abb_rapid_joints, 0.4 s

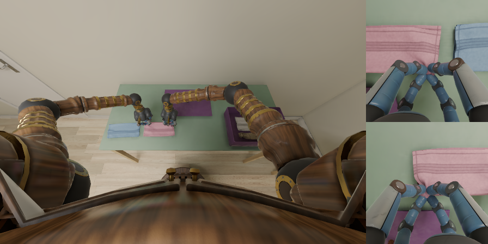R joints 7 66 -112 75 75 -64 30, 581 109 865, -8 3 -100, 70 71 -4, 11, tips 0 -17 176, 13 -1 174, -1 14 174, -13 1 174. L joints 54 72 -125 93 72 -60 4, 580 308 865, -8 -3 -100, -71 71 4, 9, tips 0 16 174, 11 -1 172, 0 -13 173, -12 -1 172. Torso joints 560. Base. Head 0 62. Camera 103 3 1785, 46 0 -89, 0 -100 0
T_ROB_R: MoveAbsJ [6.8,65.8,-111.9,75.4,75.1,-63.8,30.4], vmax, fine, tool0;
T_ROB_R: g_MoveTo 11.2;
T_ROB_R: Set_thumb [0.0,-17.1,175.6];
T_ROB_R: Set_index [13.4,-1.4,174.1];
T_ROB_R: Set_middle [-1.1,13.7,174.0];
T_ROB_R: Set_ring [-13.5,0.8,173.5];
T_ROB_L: MoveAbsJ [53.8,72.4,-124.7,93.2,72.3,-59.9,4.0], vmax, fine, tool0;
T_ROB_L: g_MoveTo 9.2;
T_ROB_L: Set_thumb [0.0,16.2,174.4];
T_ROB_L: Set_index [10.7,-0.8,171.8];
T_ROB_L: Set_middle [0.4,-12.6,172.7];
T_ROB_L: Set_ring [-11.5,-1.2,172.1];
Set_torso [560.2];
Set_base [0.0,0.0,0.0];
Set_head [0.0,62.1];

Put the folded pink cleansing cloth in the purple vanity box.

T_ROB_R: MoveAbsJ [8.5,67.1,-110.7,79.1,76.1,-66.1,31.3], vmax, fine, tool0;
T_ROB_R: g_MoveTo 0.0;
T_ROB_R: Set_thumb [0.0,-4.1,168.2];
T_ROB_R: Set_index [-5.5,-0.3,162.0];
T_ROB_R: Set_middle [0.0,-4.2,162.7];
T_ROB_R: Set_ring [4.5,-0.2,162.3];
T_ROB_L: MoveAbsJ [55.3,74.2,-123.5,96.5,74.4,-62.0,3.9], vmax, fine, tool0;
T_ROB_L: g_MoveTo 0.0;
T_ROB_L: Set_thumb [0.0,5.7,167.9];
T_ROB_L: Set_index [-2.8,-0.5,162.8];
T_ROB_L: Set_middle [0.3,2.2,163.2];
T_ROB_L: Set_ring [2.2,-0.1,163.6];
Set_base [0.0,0.1,0.0];
Set_head [0.1,62.1];
